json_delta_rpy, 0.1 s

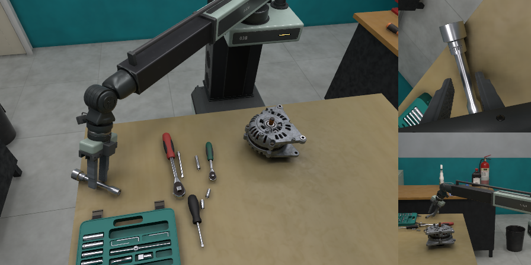R 761 -683 778, 41 -23 -88, -74 48 -47, 36. Camera 1251 -470 1506, -65 12 -75, 17 98 1

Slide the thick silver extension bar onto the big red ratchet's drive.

{"arm": {"position": {"x": -2.2, "y": -0.5, "z": -0.7}, "grip": 0.20}}
